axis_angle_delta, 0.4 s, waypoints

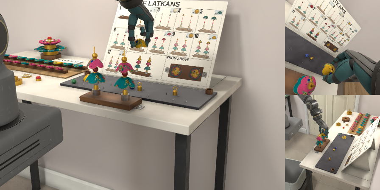R 495 -147 171, -9 5 -100, 90 -43 -10, 23, tips 13 13 104, 13 62 105, 5 37 60. Camera -422 -512 344, 89 35 -31, 36 -93 0

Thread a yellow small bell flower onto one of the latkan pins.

position: -2.4 1.1 0.5; rotation: 0.25 0.96 -0.13 0.6; gripper: 0.8; thumb: 0.0 0.2 0.0; index: 0.0 -0.2 -0.1; middle: 0.0 0.0 0.1
